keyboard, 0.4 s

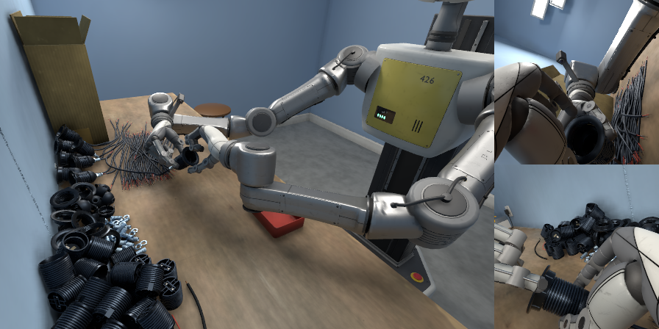R -169 375 625, 67 56 -48, -48 -16 -86, 17, tips 15 26 134, 16 71 135, 7 48 68, -11 46 60. L -133 345 614, -74 62 27, 22 60 -77, 44, tips 12 -9 134, 16 -92 136, 7 -47 80, -11 -43 71. Camera 455, 2 51 86, 100 -4 0

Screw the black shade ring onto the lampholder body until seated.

R> x15 L> f1 w2 q1 x5 thumb 0 -3 0 index 0 4 0 middle 0 0 1 ring 0 0 1
